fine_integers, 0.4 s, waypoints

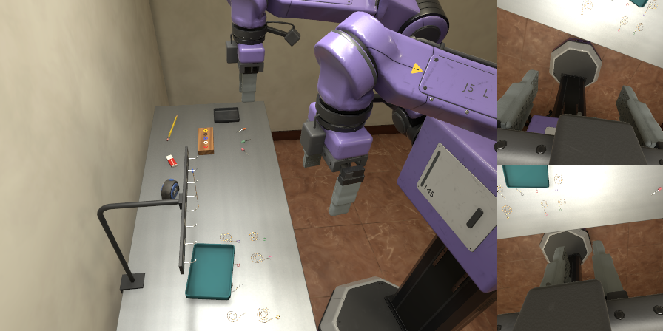R 523 -290 469, 3 -1 -100, -10 -99 1, 30. L 480 30 493, 0 0 -100, 0 -100 0, 94. Camera 689 346 880, -19 -69 -70, -97 25 0
52293,-29013,46873,31266,-1632,487,2976,47973,2966,49280,-31415,-1,-5,9400

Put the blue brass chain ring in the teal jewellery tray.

63038,-21896,34445,31223,-2486,1098,2976,47959,2971,49290,-31416,0,-1,9400
